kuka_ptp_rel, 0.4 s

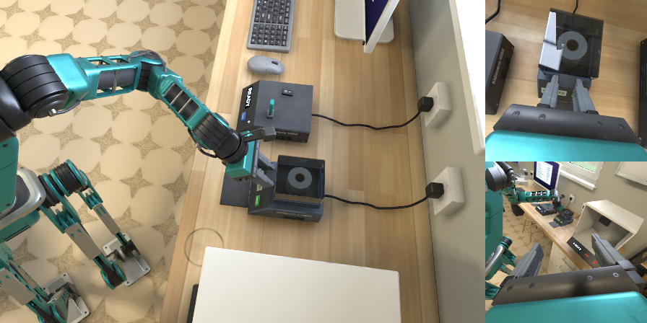R joints 35 38 -2 128 -69 81 -46, 340 -105 371, 5 95 -29, 91 8 41, 94. L joints -26 47 34 122 -150 84 46, 346 543 106, 41 42 -81, 71 -70 0, 30. Torso joints 166. Camera 632 230 954, -36 30 -88, 61 79 2

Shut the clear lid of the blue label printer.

L: PTP_REL {A1 -0.05, A2 -0.18, A3 -0.09, A4 0.02, A5 -0.36, A6 -0.23, A7 0.08}
L: GRIP(69.9)
